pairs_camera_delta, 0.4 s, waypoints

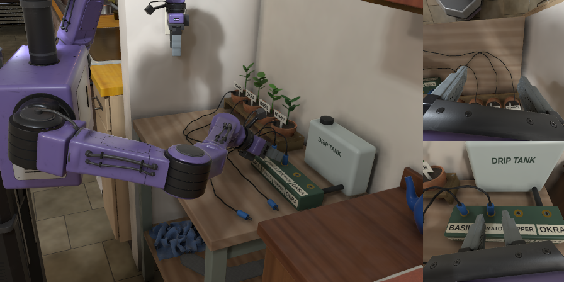R 187 39 1268, 73 33 60, 52 29 -80, 32. L -125 -320 1468, -4 89 45, -16 -45 88, 94. Base. Camera 696, 4 -89 -45

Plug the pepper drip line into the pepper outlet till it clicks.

R: position x=-10 y=+13 z=-49 rotation rx=-28.0 ry=-25.4 rz=+0.0 | L: position x=-1 y=+0 z=+1 | base forward=+0 left=+0 turn_left=-0.1
